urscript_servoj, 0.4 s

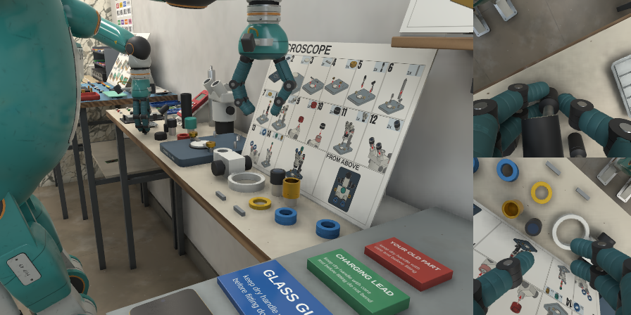R joints 54 70 -41 109 -98 97 98, 420 -306 174, -1 -1 -100, -64 77 0, 34, tips 0 -26 145, 12 25 147, -12 25 147. L joints 56 69 -73 118 -111 71 123, 353 263 27, 0 -1 -100, 50 86 -1, 7, tips 0 13 145, 12 -11 146, -12 -12 147. Torso joints 487. Base. Camera 34 -898 305, 46 83 -31, 87 -49 0
servoj([0.9500, 1.2132, -0.7198, 1.9082, -1.7042, 1.6990, 1.7061]) # right
rq_move(187) # right
set_thumb([0.000, -0.026, 0.145]) # right
set_index([0.012, 0.025, 0.147]) # right
set_middle([-0.012, 0.025, 0.147]) # right
servoj([0.9819, 1.2121, -1.2762, 2.0508, -1.9289, 1.2378, 2.1391]) # left
rq_move(241) # left
set_thumb([0.000, 0.013, 0.145]) # left
set_index([0.012, -0.011, 0.146]) # left
set_middle([-0.012, -0.012, 0.147]) # left
set_torso([0.487])
set_base([0.000, 0.000, 0.0000])

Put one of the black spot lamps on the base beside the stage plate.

rq_move(186) # right
servoj([1.0233, 1.2587, -1.2365, 2.1059, -1.8616, 1.2880, 2.1423]) # left
rq_move(255) # left
set_thumb([0.000, 0.004, 0.141]) # left
set_index([0.012, -0.006, 0.144]) # left
set_middle([-0.012, -0.004, 0.144]) # left
